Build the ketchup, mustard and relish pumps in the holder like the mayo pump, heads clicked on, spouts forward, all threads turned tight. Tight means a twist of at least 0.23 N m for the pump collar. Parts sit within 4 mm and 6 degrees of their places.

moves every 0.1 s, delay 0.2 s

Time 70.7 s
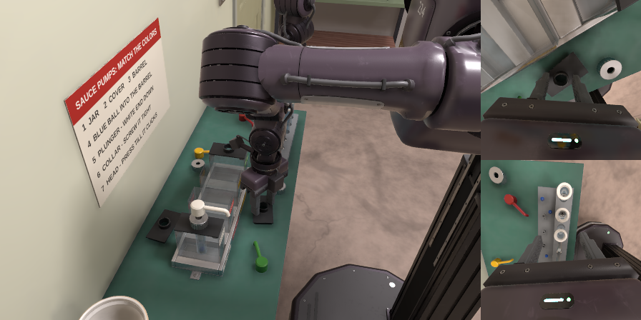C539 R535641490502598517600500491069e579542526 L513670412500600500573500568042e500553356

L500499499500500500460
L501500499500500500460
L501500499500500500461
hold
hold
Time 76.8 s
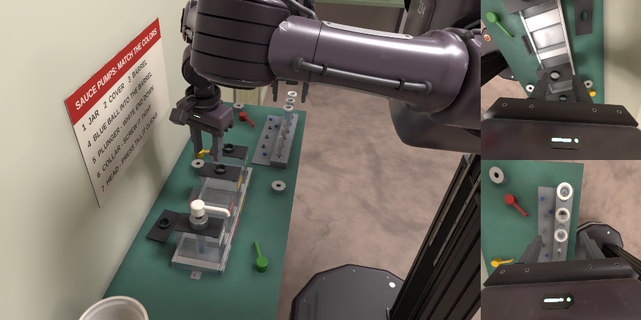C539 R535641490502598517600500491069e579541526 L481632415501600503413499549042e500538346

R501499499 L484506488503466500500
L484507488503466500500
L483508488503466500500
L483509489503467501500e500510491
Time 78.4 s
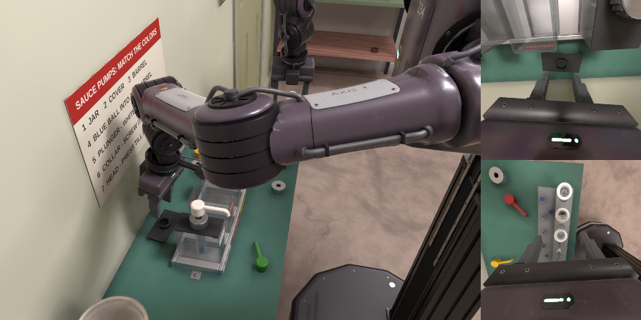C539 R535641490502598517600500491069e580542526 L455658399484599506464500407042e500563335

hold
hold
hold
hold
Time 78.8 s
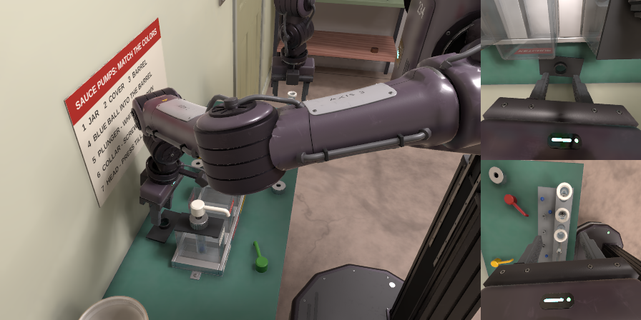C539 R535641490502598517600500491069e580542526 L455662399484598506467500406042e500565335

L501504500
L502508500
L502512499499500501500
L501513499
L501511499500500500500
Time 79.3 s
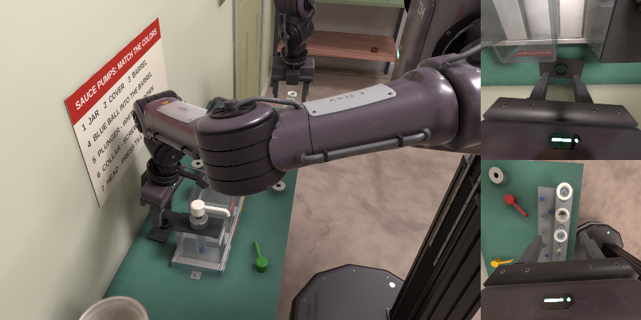C539 R535641490502598517600500491069e580542526 L455664399484598506466500406042e500566336

L501508499
hold
L501500499
hold
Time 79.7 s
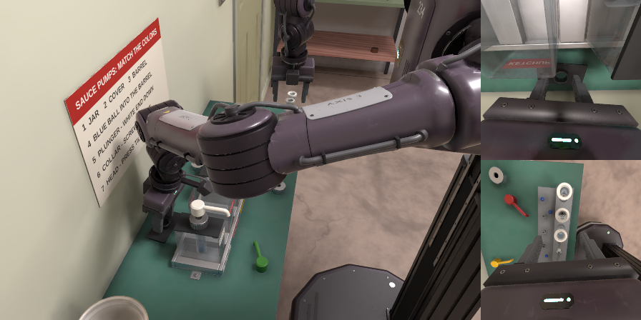C539 R535641490502598517600500491069e580542526 L455669399483598505467499406042e501569338

hold
L501499499500500500460
L501499499500500500460
L501499499500500500460
L501499499500500500460
hold
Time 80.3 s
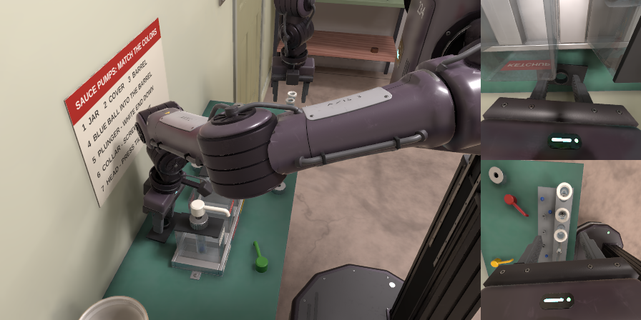C539 R535641490502598517600500491069e580542526 L455669399483598505467499406034e501569338

hold
L501496499
L501490499
L500481499
L500472499501501500500
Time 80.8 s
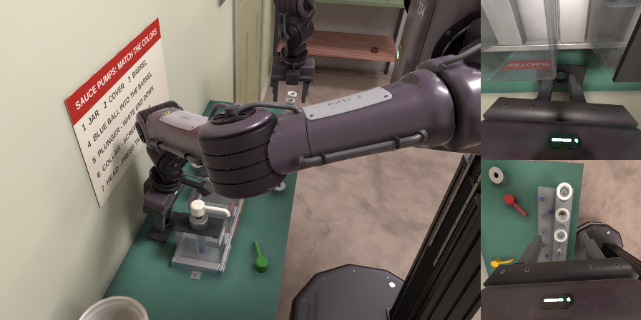C539 R535641490502598517600500491069e580542526 L455668399483598505467499406026e501568337

L501466500500505500500e497482496
L500462501500511500500e497478496
L499463503500517500500e498478496
L500468503500523500500e498480498
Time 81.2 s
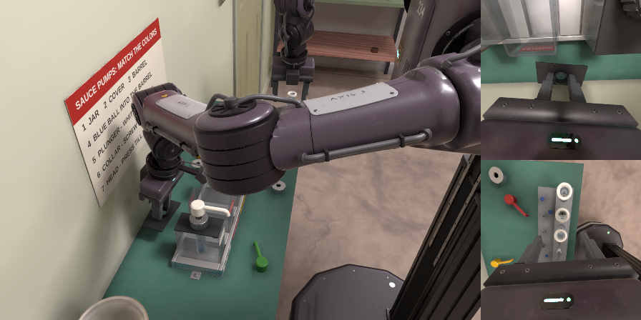C539 R535641490502598517600500491069e580542526 L455658400483598506463500407026e500563335

L504473503500528500500
L510477503500533500500
L516482502500535500500
L522488500500535500500
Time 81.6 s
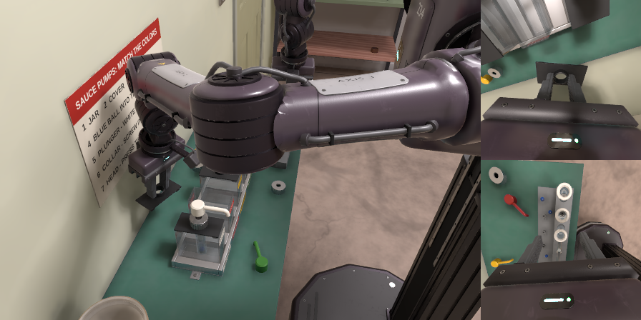C539 R535641490502598517600500491069e580542526 L455644401486598511435499424026e500554332

L527492498500535500500
L531495497500533500500e503490491
Re498498500 L532498497500529500500
L532500496499525500500
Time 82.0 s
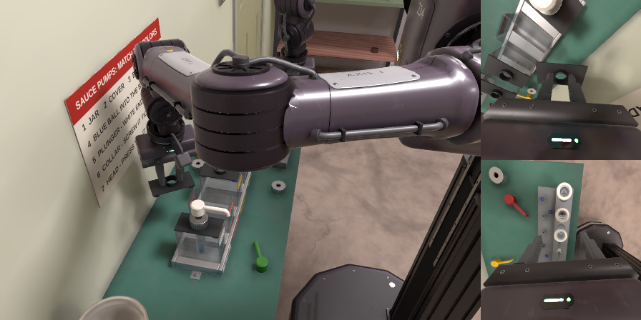C539 R535641490502598517600500491069e580542526 L465638402495598517403499475026e501548325

L529503497500521500500
L525507496500517499500
L519506497500513499500
L514506498500509500500
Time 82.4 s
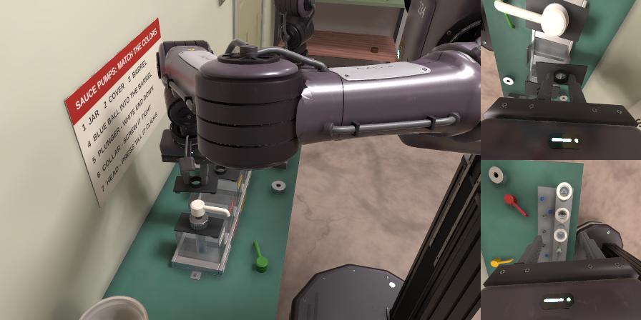C539 R535641490502598517600500491069e579542526 L478639401501598517401499511026e502546322

L508504498500504500500
L504501498500501500500
hold
hold
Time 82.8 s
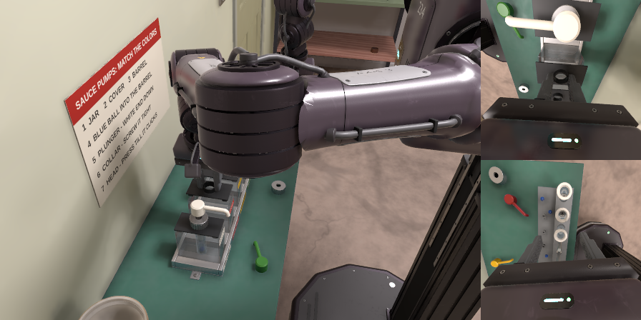C539 R535641490502598517600500491069e580542526 L483641400503598517403500522026e502547321

hold
L501504499
L501508500
L500509500
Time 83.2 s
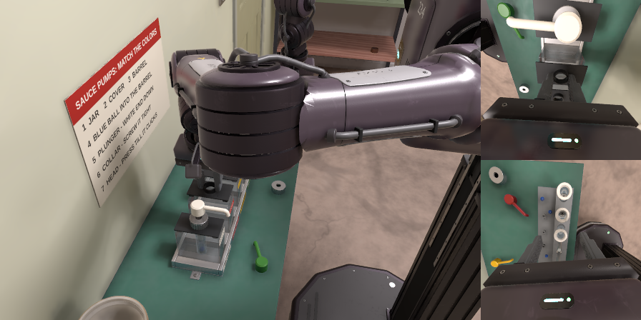C539 R535641490502598517600500491069e580542526 L483641400503598517403499522026e502547321

L500507499
L501506499
L502505499
L501503499
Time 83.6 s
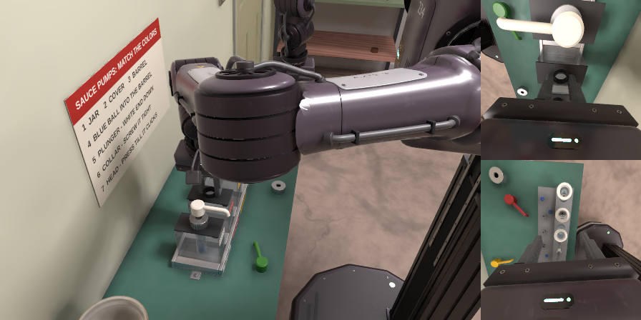C539 R535641490502598517600500491069e580542526 L483645400503598517402499522026e502549322

L501501499
hold
hold
R500499499500500500473 L501501499500500500525
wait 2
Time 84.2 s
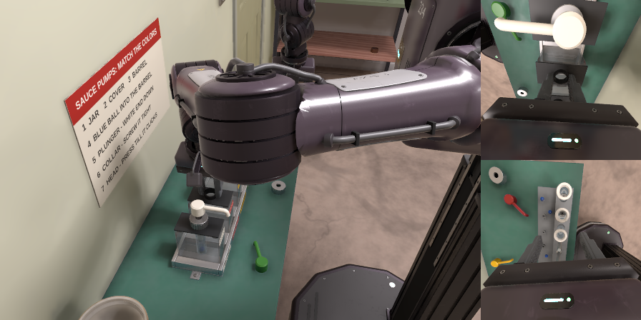C539 R535641490502598517600500491069e579542526 L483646400503598517402499522026e502549322

hold
hold
hold
hold
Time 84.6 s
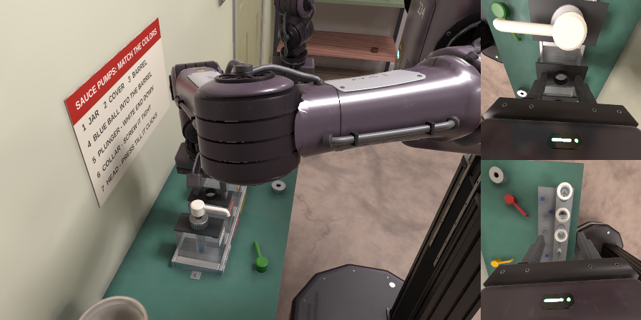C539 R535641490502598517600500491053e579542526 L483646400503599517402500522051e502550322

hold
R501499499499501500500 L500496499
R501498499498502501500 L500491499
R501497499497504501500 L501484498
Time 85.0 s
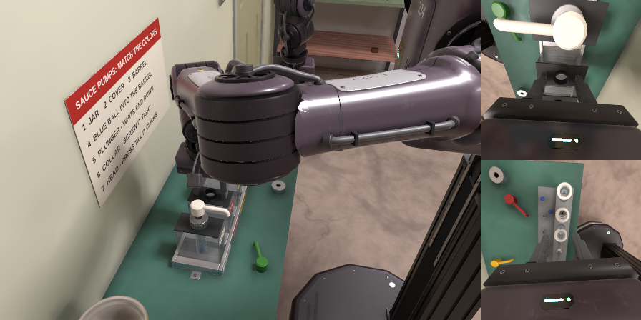C539 R535641490502599517600500490042e580542526 L483646400503598517402499522051e502549322

R502496499496506500500 L502476497500501500500
R501494499495509501500 L500469494500502500500
R501493498494510502500 L498466488499504500500
R501494498494510502500 L496469478498508500500
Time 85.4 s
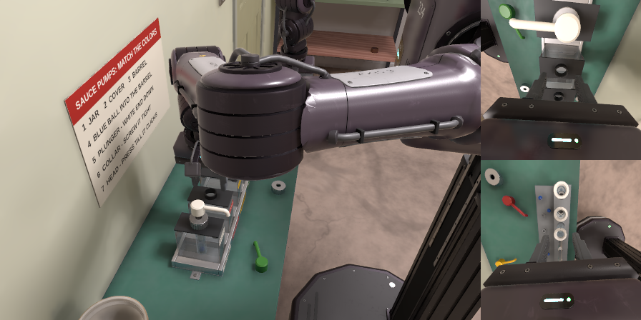C539 R535639490502599510598500481042e585543527 L483636399503598517403499524051e503545320

R501496499495509501500 L493474468498511501500
R500500499496507501500 L491480460498514501500
R500504498497505501500 L490486454497516501500e513482482
R501506498498503501500 L489489451496517501500e514478484
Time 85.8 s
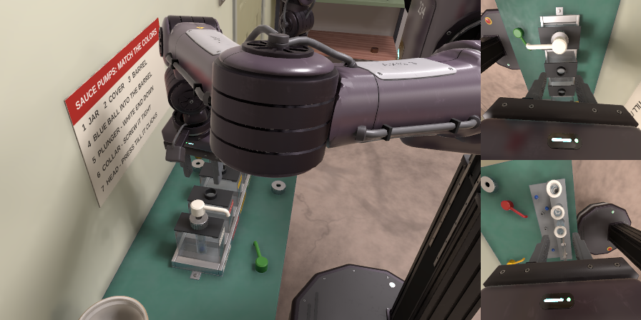C539 R535638490501600503595500469042e590545528 L481625389504599514407499536051e506540314

R501507499 L489490451496517502500e514484484
R501506500 L489490452497517502500
R501503500500500500500 L489490452497517502500
R501500499 L489490452497517502500
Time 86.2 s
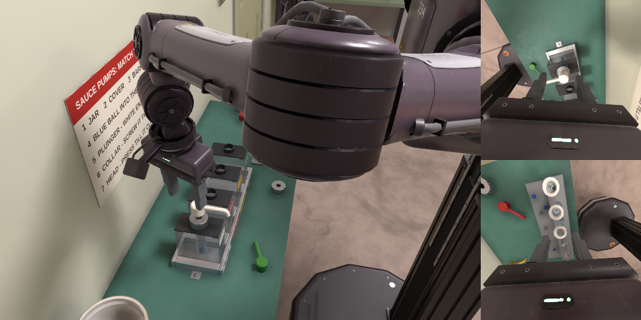C539 R535641490500600500594500465042e592546529 L475620368505600508419499559051e512532305

L489490454497517503500
L489491458497516503500
L491492462498514502500e510496491
L493493469498511502500
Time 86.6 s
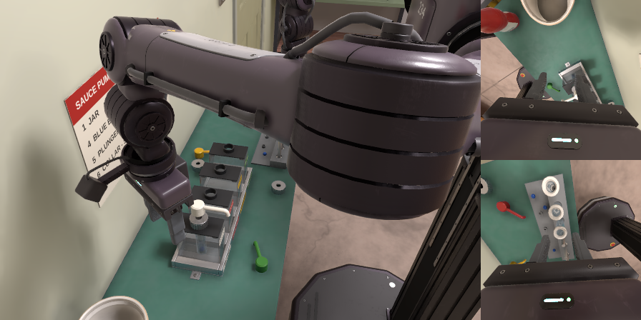C539 R535641489500600500594500465042e592546529 L469616345502600502439500579051e521531295

L495494476498509502500
L496496482499507501500
L498497487499505501500
L499498493
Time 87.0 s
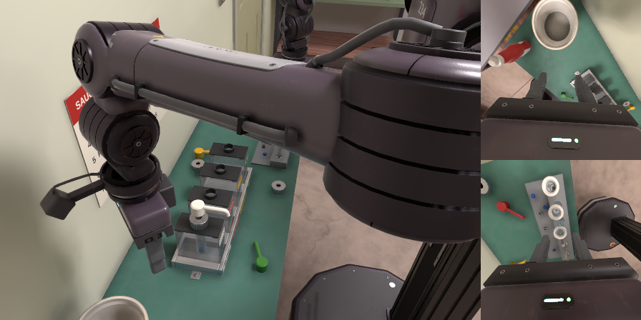C539 R535641489500600500594500465042e592546529 L466613334500600500451500587051e524530291

hold
L501499499500500500500
hold
L501499500
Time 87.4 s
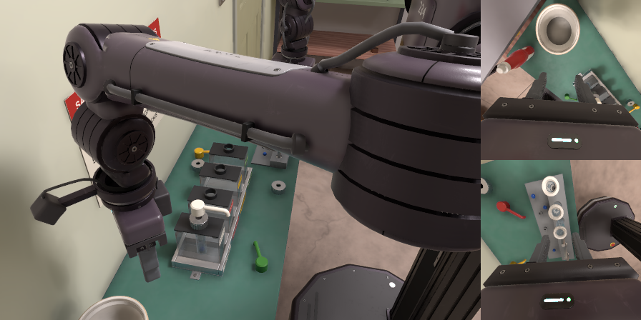C539 R535641489500600500594500465042e592546529 L466613332500600500453500588051e525530290

hold
hold
R501500501 L501499501
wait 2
L502500500
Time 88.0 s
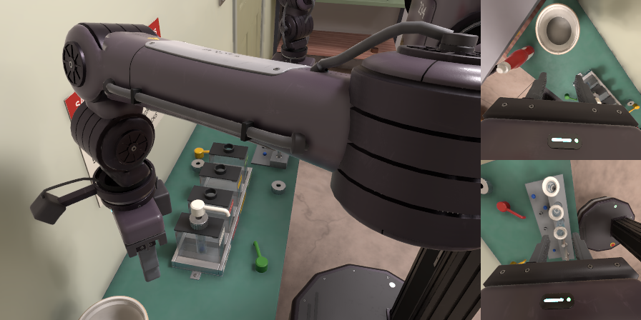C539 R535641490500600500594500465042e592546529 L465613332500600500453500588051e525530291

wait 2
R501503500 L501499500
R501506500499500500500
R500509500
R500511500
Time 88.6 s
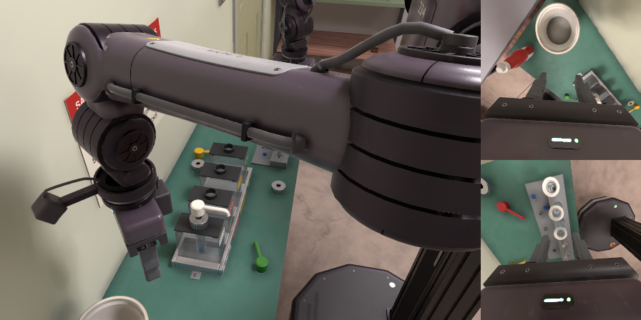C539 R535642490500600500594500465042e592546529 L466613332500600500453500588051e525530291

R501510500
R501506500
hold
hold
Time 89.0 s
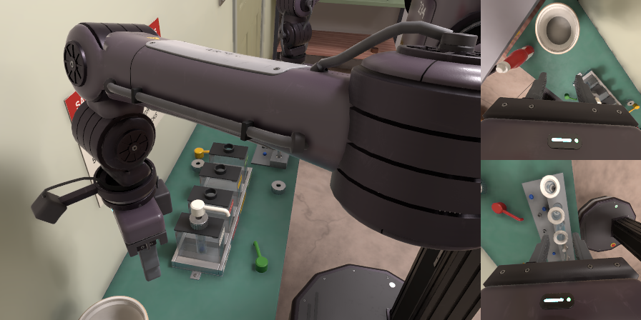C539 R535646490500600499594500465042e590547529 L466613332500600500453500588051e525530291

hold
R500499500500500500460
R500500500500500500460
R501500500500500500460
hold
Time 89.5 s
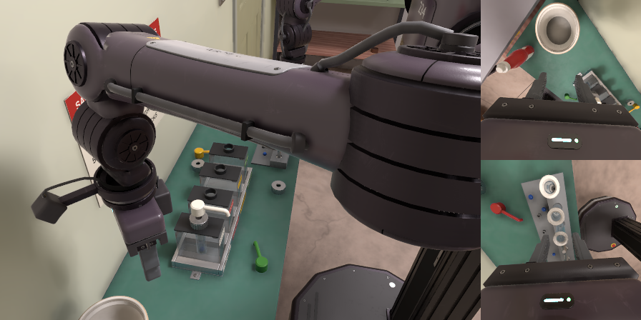C539 R535647490500600499594500465042e590547528 L466613332500600500453500588051e525530291

hold
R501499499500500500469
hold
hold
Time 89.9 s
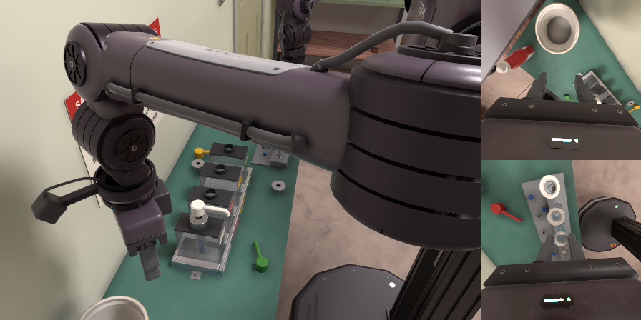C539 R535647490500600499594500465027e590547528 L466613332500600500453500588051e525530291

R501496500
R501490500
R500481500
R499472499
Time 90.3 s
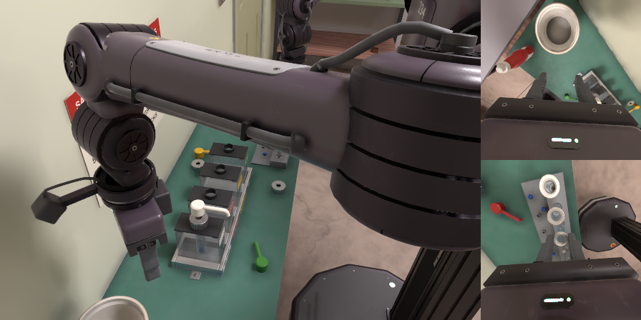C539 R535647490500600499594500465027e590547528 L466613332500600500453500588051e525530291

R494466496500498500500
R488464492500496500500
R478468487501494500500
R467475480501491500500
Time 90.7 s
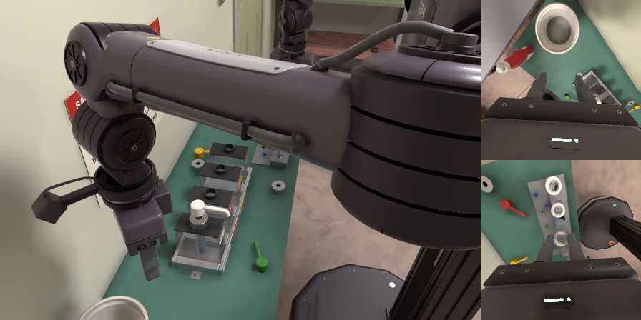C539 R533635489500600499594500467027e592545529 L466613332500600500453500588051e525530291

R459481474500489500500e450471483
R457486470499488500500e448471476
R458488468500487500500e449480473
R460489466500487501500e453487471
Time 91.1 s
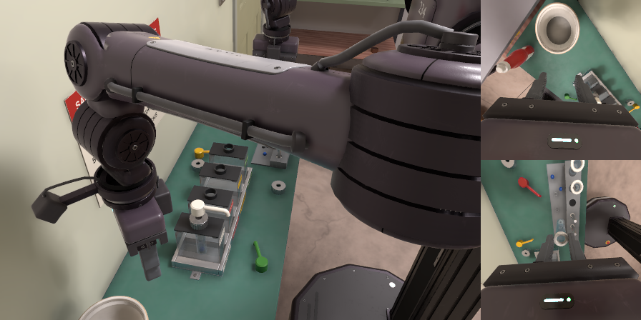C539 R520624481500600500598500479027e576536524 L466613332500600500453500588051e525530291

R461489464499488501500e457487468
R463488462499489500500e460482462
R466488460500489500500e463483458
R469488458500489501500e467489458
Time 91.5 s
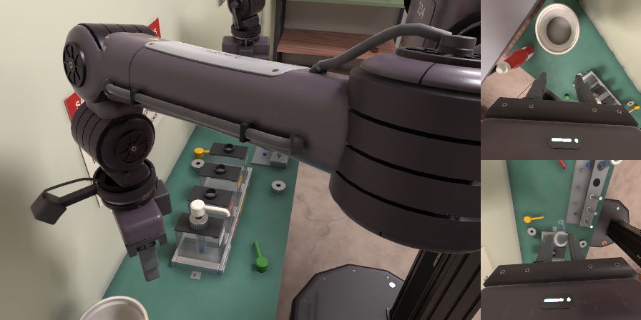C539 R501619466500600499600500498027e556528512 L466613332500600500453500588051e525530290

R473489455500490501500
R477490453500491501500
R482492451500491501500
R488493449499493500500
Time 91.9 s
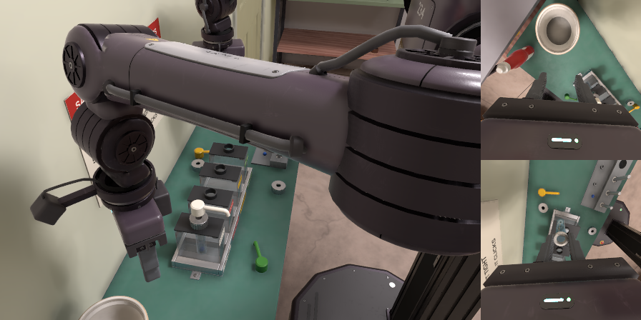C539 R485614445501600500599499516027e538522489 L466613332500600500453500588051e525530290

R494493447500494500500e484499456
R499493447500495501500e489493454
R504496450500497501500e494492457
R508500457499498500500e495499464
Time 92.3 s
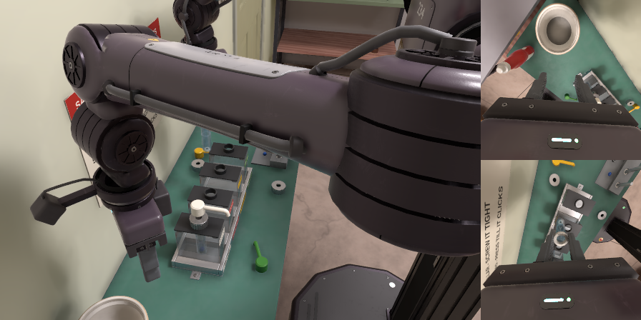C539 R480611424501600500597499526027e532522475 L465613332500600500453500588051e525530290

R508504466
R508510475
R506512484
R504510491
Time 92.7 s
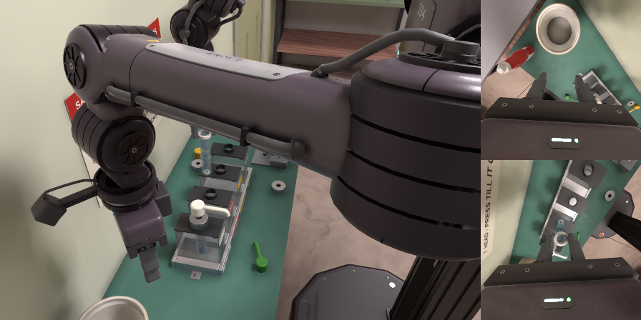C539 R481611405501600500596500529027e529520460 L466613332500600500453500588051e525531290

R503506496
hold
hold
hold
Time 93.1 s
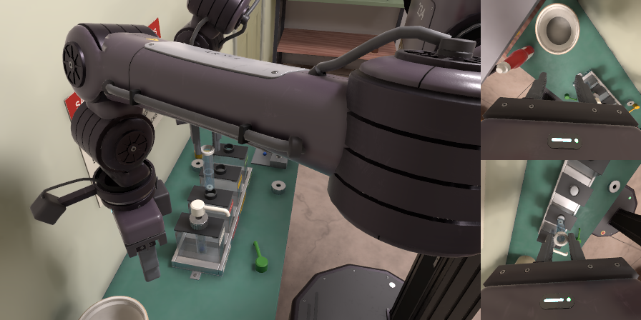C539 R483616399501600499596500529027e528523456 L466613332500600500453500588051e525531291

hold
hold
hold
R502499502
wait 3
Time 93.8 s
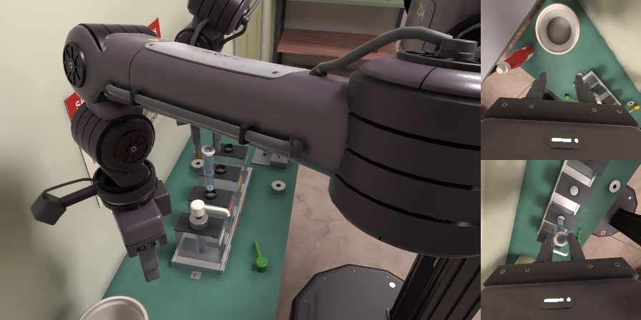C539 R483616400501600499596500529027e528523456 L466613332500600500453500588051e525531290

R501504501501499500500
R501509501
R501509501
R501507501
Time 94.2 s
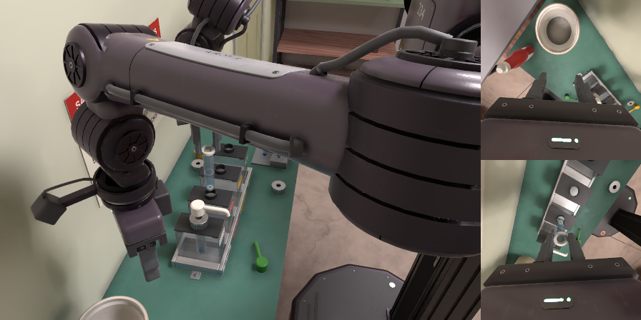C539 R483617400501600500595499530027e528524456 L466613332500600500453500588051e525531290

R502509501
R502513501
R502521501
R501529501
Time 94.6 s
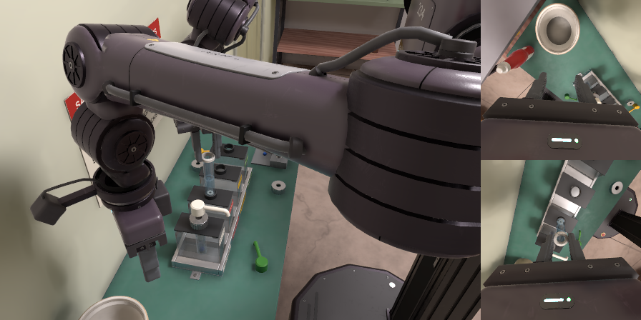C539 R483621400501600500595499530027e527526455 L466613332500600500453500588051e525531290

R501533500
R501532500
R502527501
R502521501e498511495
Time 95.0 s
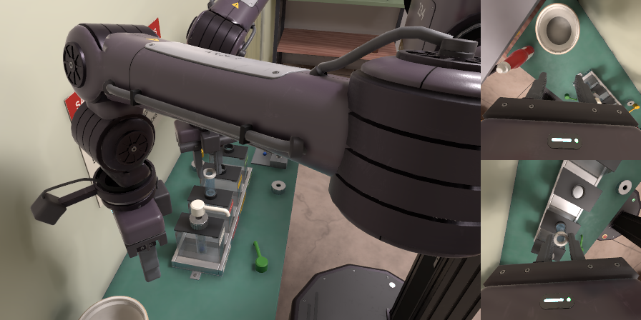C539 R483635400501600500595499530027e524536454 L466613332500600500453500588051e525531291

R501514501
R501508500
R501503501
hold
